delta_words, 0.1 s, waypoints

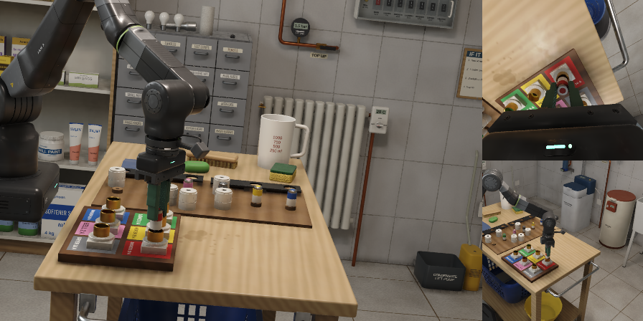R -113 497 1502, 0 100 0, -44 0 -90, 22. Base. Camera 1447, 3 24 97, 99 -10 0

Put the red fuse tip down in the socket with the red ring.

R right 1 down 5 near 1 tipaway 0 close 22 B500500500
